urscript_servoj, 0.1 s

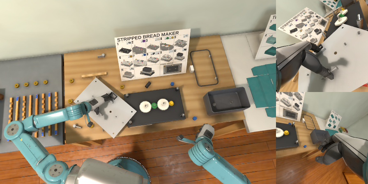R joints 139 71 -88 133 86 -108 85, 418 -320 263, 0 0 -100, 87 -49 0, 26, tips 15 26 125, 24 67 126, 7 67 126. L joints 74 68 -67 133 57 -58 43, 476 198 65, 5 -12 -99, -89 44 -10, 95, tips 15 3 125, 21 -106 123, 4 -107 124. Torso joints 208. Base. Camera 247 -74 1195, 31 8 -95, 25 -97 0
servoj([2.4239, 1.2349, -1.5381, 2.3217, 1.4976, -1.8820, 1.4793]) # right
rq_move(186) # right
set_thumb([0.015, 0.026, 0.125]) # right
set_index([0.024, 0.067, 0.126]) # right
set_middle([0.007, 0.067, 0.126]) # right
servoj([1.2968, 1.1923, -1.1644, 2.3138, 0.9884, -1.0149, 0.7536]) # left
rq_move(3) # left
set_thumb([0.015, 0.003, 0.125]) # left
set_index([0.021, -0.106, 0.123]) # left
set_middle([0.004, -0.107, 0.124]) # left
set_torso([0.208])
set_base([0.000, 0.000, 0.0000])

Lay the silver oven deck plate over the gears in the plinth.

servoj([2.4228, 1.2377, -1.5386, 2.3248, 1.4964, -1.8810, 1.4797]) # right
rq_move(185) # right
set_thumb([0.015, 0.027, 0.125]) # right
set_middle([0.006, 0.067, 0.126]) # right
servoj([1.3627, 1.1804, -1.1321, 2.3137, 1.0763, -1.0965, 0.7293]) # left
rq_move(42) # left
set_thumb([0.017, -0.049, 0.121]) # left
set_index([0.020, -0.074, 0.127]) # left
set_middle([0.004, -0.088, 0.125]) # left
set_base([0.000, 0.000, 0.0001])
